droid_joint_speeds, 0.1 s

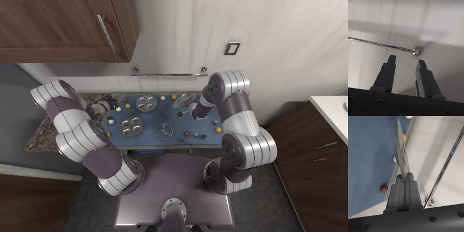R joints -12 16 42 111 0 -43 66, 515 -89 1114, 80 17 -58, 43 51 74, 5. L joints 41 35 28 96 -70 -62 21, 541 364 1148, 88 -33 -33, 34 94 -1, 36. Torso joints 872. Base. Head 0 57. Camera 12 2 1734, 54 0 -84, 0 -100 0

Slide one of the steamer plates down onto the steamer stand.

[-0.05, 0.20, 0.50, -0.16, -0.04, -1.42, 0.14, 1.00, 0.00, 0.00, 0.00, 0.00, 0.00, 0.00, 0.00, 0.61, 0.000, 0.000, 0.000, 0.00, 0.00, 0.00]
